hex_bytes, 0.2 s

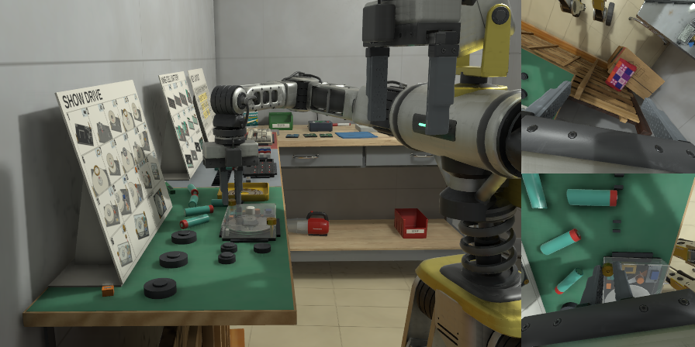R -67 294 1070, 0 100 0, 97 0 23, 16. L 153 64 557, 0 100 0, 27 0 -96, 110. Base. Camera 1348, 0 22 98, 100 2 0

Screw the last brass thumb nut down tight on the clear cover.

7FF7FF8007E780C839EB8800800800800800800000800800800
